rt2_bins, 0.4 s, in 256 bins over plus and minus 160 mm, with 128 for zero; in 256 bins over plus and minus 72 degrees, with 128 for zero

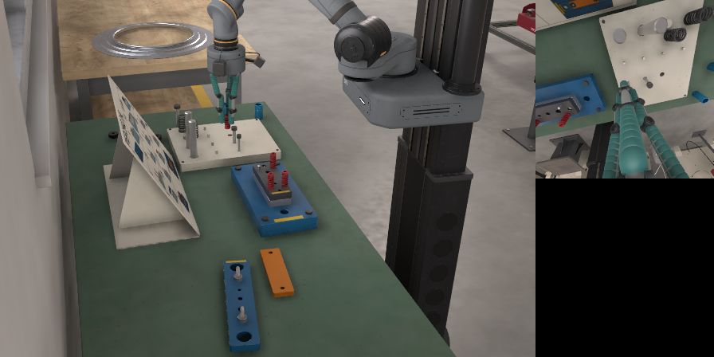R 448 -153 136, 1 0 -100, 57 -82 0, 15. Base. Camera 685 1518 879, -18 -86 -48, -98 20 1

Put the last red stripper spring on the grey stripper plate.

0 108 202 129 128 128 128 236 128 128 128
